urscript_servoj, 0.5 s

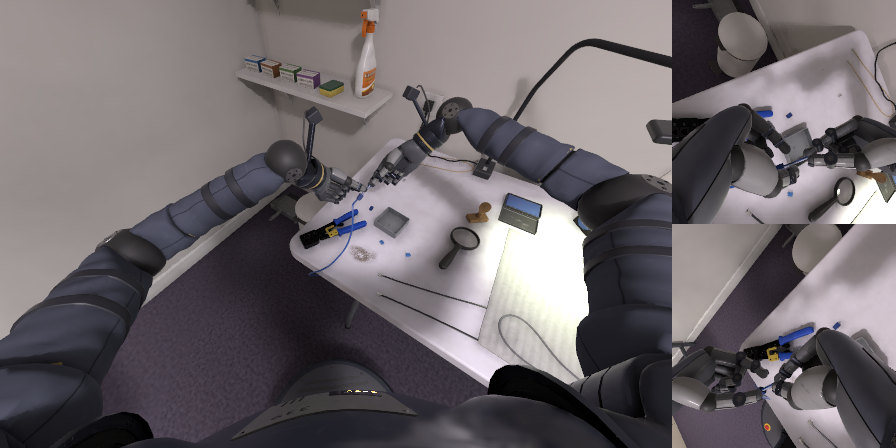R joints 80 47 -79 79 119 -74 54, 551 -146 937, -56 72 -40, 68 11 -73, 0, tips 15 43 124, 17 54 126, 7 45 63, -10 43 56, -22 42 51. L joints 63 20 -64 102 56 -69 129, 537 -106 932, -7 -90 -43, -70 -27 66, 7, tips 15 -31 124, 16 -63 126, 7 -44 74, -10 -40 66, -22 -39 58. Torso joints 614. Base. Head -6 52. Camera 125 -8 1319, 62 -6 -78, -10 -100 0
servoj([1.3942, 0.8200, -1.3842, 1.3772, 2.0821, -1.2901, 0.9500]) # right
rq_move(255) # right
set_thumb([0.015, 0.043, 0.124]) # right
set_index([0.017, 0.054, 0.126]) # right
set_middle([0.007, 0.045, 0.063]) # right
set_ring([-0.010, 0.043, 0.056]) # right
set_little([-0.022, 0.042, 0.051]) # right
servoj([1.1078, 0.3517, -1.1207, 1.7754, 0.9840, -1.1974, 2.2551]) # left
rq_move(236) # left
set_thumb([0.015, -0.031, 0.124]) # left
set_index([0.016, -0.063, 0.126]) # left
set_middle([0.007, -0.044, 0.074]) # left
set_ring([-0.010, -0.040, 0.066]) # left
set_little([-0.022, -0.039, 0.058]) # left
set_torso([0.614])
set_base([0.000, 0.000, 0.0000])
set_head([-0.0986, 0.9015])

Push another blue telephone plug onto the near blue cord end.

set_thumb([0.017, 0.055, 0.119]) # right
set_index([0.019, 0.041, 0.121]) # right
set_ring([-0.010, 0.042, 0.056]) # right
set_little([-0.022, 0.041, 0.051]) # right
servoj([1.0804, 0.3318, -1.1333, 1.7999, 0.8894, -1.1895, 2.3398]) # left
set_index([0.015, -0.063, 0.126]) # left
set_middle([0.007, -0.044, 0.075]) # left
set_ring([-0.010, -0.040, 0.067]) # left
set_little([-0.021, -0.039, 0.060]) # left
set_base([0.000, 0.000, 0.0002])
